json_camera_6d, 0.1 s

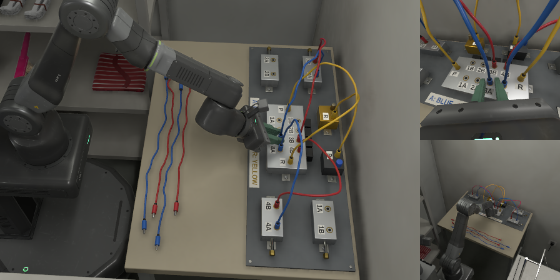R 177 -9 1341, 74 21 63, 24 80 -55, 21. Base. Camera 1948, 0 -57 -82
{"arm": {"position": [0.177, -0.009, 1.341], "rotation": [0.623, -0.560, -0.545, 0.240, 0.801, -0.549], "gripper": 0.021}, "base": [0.000, 0.000, 0.000]}

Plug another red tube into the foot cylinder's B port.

{"arm": {"position": [0.170, -0.013, 1.332], "rotation": [0.634, -0.557, -0.537, 0.244, 0.802, -0.545], "gripper": 0.021}, "base": [0.000, 0.000, 0.000]}
